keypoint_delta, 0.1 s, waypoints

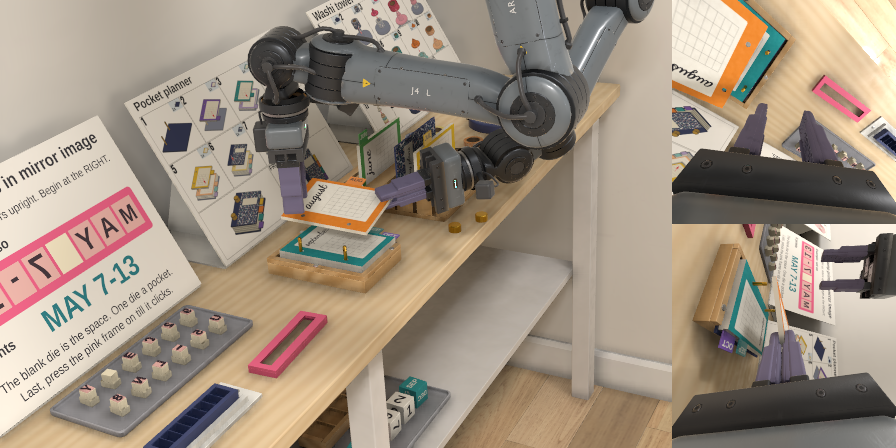R 17 673 1502, -95 13 -30, -7 -98 -20, 5. L -113 609 1383, 0 100 0, -6 0 -100, 42. Base. Camera 770, -4 43 90, 100 9 0

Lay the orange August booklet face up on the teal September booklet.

R502515489498493504498503508 L500500500 B500500500
